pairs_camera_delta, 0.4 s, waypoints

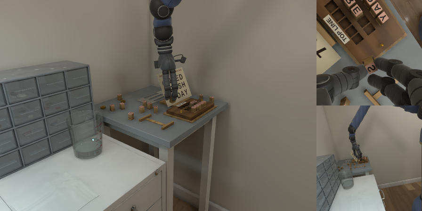R 49 -44 990, 12 95 30, 16 28 -95, 4, tips 0 -14 176, 15 17 179, -15 8 175. Base. Camera 409, -1 -93 -36

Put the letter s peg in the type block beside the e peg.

position x=+72 y=-1 z=+26 rotation rx=-3.8 ry=-9.8 rz=-7.6 grip=-4 thumb thumb_x=+0 thumb_y=+5 thumb_z=-2 index index_x=+0 index_y=-11 index_z=-4 middle middle_x=+0 middle_y=+1 middle_z=+0 | base forward=+0 left=+0 turn_left=+0.0
